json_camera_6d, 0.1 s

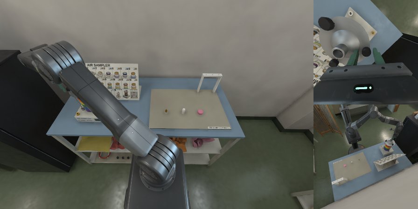R -549 -102 786, 0 66 75, -75 49 -43, 44. Base. Head 1 49. Camera 1571, 0 -65 -76
{"arm": {"position": [-0.549, -0.102, 0.786], "rotation": [0.656, 0.571, -0.494, -0.755, 0.493, -0.432], "gripper": 0.044}, "base": [0.000, 0.000, 0.000], "head": [0.018, 0.859]}

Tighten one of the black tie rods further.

{"arm": {"position": [-0.549, -0.101, 0.788], "rotation": [0.730, 0.519, -0.445, -0.684, 0.555, -0.474], "gripper": 0.044}, "base": [0.000, 0.000, 0.000], "head": [0.016, 0.859]}
